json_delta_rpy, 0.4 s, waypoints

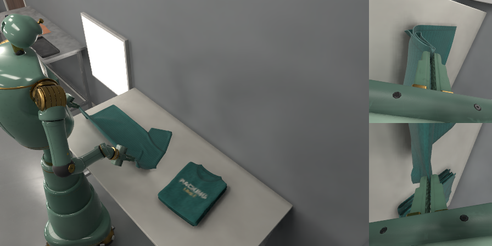R 337 -294 148, 73 -20 -66, 68 35 64, 4. L 300 336 150, 68 4 -73, 73 4 69, 5. Base. Camera -214 -1297 1496, 50 53 -68, 76 -65 5

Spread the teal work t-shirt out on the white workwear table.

{"right": {"position": {"x": -54.4, "y": -3.7, "z": -57.9}, "rotation": {"roll": -0.1, "pitch": 0.5, "yaw": -0.1}, "grip": 0.06}, "left": {"position": {"x": -54.8, "y": -3.4, "z": -58.2}, "rotation": {"roll": -0.1, "pitch": 0.6, "yaw": 0.0}, "grip": 0.06}, "base": {"forward": 0.1, "left": 0.1, "turn_left": 0.0}}
